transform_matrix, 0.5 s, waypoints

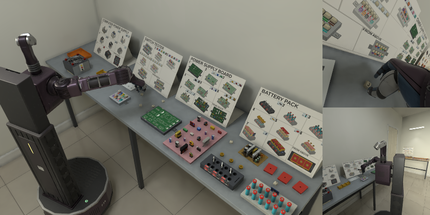R 533 -341 37, 1 -2 -100, 51 -86 2, 16, tips 13 20 105, 13 59 105, 6 37 62, -9 34 55, -18 34 49. Base. Camera -810 -1262 1210, 67 39 -64, 46 -89 -6
matrix: 0.861 0.509 0.011 0.533 0.509 -0.860 -0.019 -0.341 0.000 0.022 -1.000 0.037; gripper: 0.016; thumb: 0.013 0.020 0.105; index: 0.013 0.059 0.105; middle: 0.006 0.037 0.062; ring: -0.009 0.034 0.055; little: -0.018 0.034 0.049
base: 0.000 0.000 0.000

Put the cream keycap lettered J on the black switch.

matrix: 0.865 0.502 0.010 0.533 0.502 -0.865 -0.018 -0.341 0.000 0.021 -1.000 0.014; index: 0.012 0.059 0.105; ring: -0.009 0.034 0.054
base: 0.000 0.000 -0.001
